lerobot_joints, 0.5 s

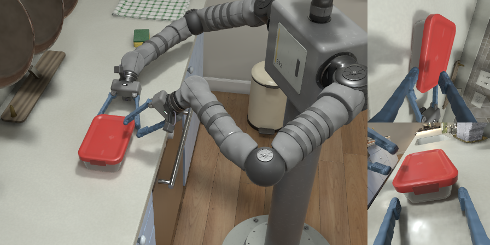R joints 45 52 -55 92 -70 38 -71, 636 -156 26, 46 82 -34, 87 -49 0, 124. L joints 80 27 -85 113 -164 79 -49, 603 -39 99, 67 -38 -64, 55 -32 77, 44. Camera 863 1173 1171, -25 -72 -65, -94 33 -1
{"right_j1.pos": 44.6, "right_j2.pos": 51.9, "right_j3.pos": -55.0, "right_j4.pos": 92.0, "right_j5.pos": -70.2, "right_j6.pos": 38.2, "right_j7.pos": -71.2, "right_grip.pos": 100, "left_j1.pos": 79.7, "left_j2.pos": 27.5, "left_j3.pos": -85.2, "left_j4.pos": 112.8, "left_j5.pos": -164.2, "left_j6.pos": 78.6, "left_j7.pos": -49.3, "left_grip.pos": 36}

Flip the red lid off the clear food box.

{"right_j1.pos": 48.5, "right_j2.pos": 46.9, "right_j3.pos": -58.6, "right_j4.pos": 89.1, "right_j5.pos": -74.4, "right_j6.pos": 36.3, "right_j7.pos": -66.3, "right_grip.pos": 81, "left_j1.pos": 80.5, "left_j2.pos": 27.3, "left_j3.pos": -88.1, "left_j4.pos": 111.8, "left_j5.pos": -164.2, "left_j6.pos": 75.9, "left_j7.pos": -46.6, "left_grip.pos": 36}
